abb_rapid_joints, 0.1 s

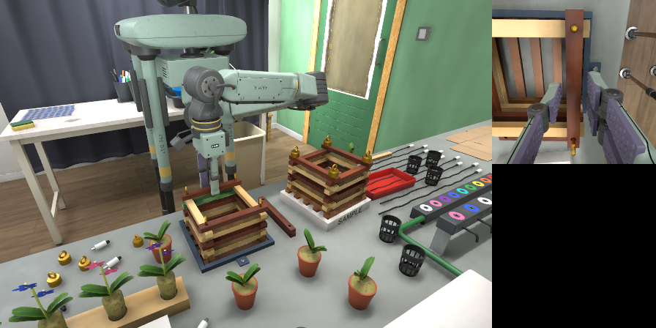R joints -51 103 67 131 65 98 5, 538 -102 112, 0 0 -100, -100 0 0, 28. Torso joints 581. Base. Camera 1097 -297 471, -79 41 -46, 47 88 -1
MoveAbsJ [-50.5,102.9,67.2,130.7,65.3,98.1,5.3], vmax, fine, tool0;
g_MoveTo 28.2;
Set_torso [580.7];
Set_base [0.0,0.0,0.0];

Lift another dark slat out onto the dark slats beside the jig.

g_MoveTo 9.2;
